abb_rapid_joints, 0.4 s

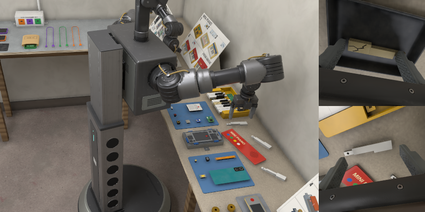R joints 110 26 -127 106 -59 10 -86, 516 -230 53, 0 0 -100, 95 -30 0, 98. L joints 105 45 -124 135 -66 -8 1, 373 297 23, -1 0 -100, 10 -99 0, 94. Torso joints 685. Base. Camera -508 -1200 1071, 40 70 -60, 90 -44 8
T_ROB_R: MoveAbsJ [110.0,26.4,-126.8,106.0,-59.2,9.7,-85.9], vmax, fine, tool0;
T_ROB_R: g_MoveTo 97.6;
T_ROB_L: MoveAbsJ [105.0,44.9,-124.0,135.3,-65.7,-8.1,1.3], vmax, fine, tool0;
T_ROB_L: g_MoveTo 94.4;
Set_torso [685.1];
Set_base [0.0,0.0,0.0];

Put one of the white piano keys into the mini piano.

T_ROB_R: MoveAbsJ [108.4,26.4,-127.2,105.3,-58.5,8.4,-86.4], vmax, fine, tool0;
T_ROB_L: MoveAbsJ [105.0,44.9,-124.0,135.2,-65.7,-8.0,1.2], vmax, fine, tool0;
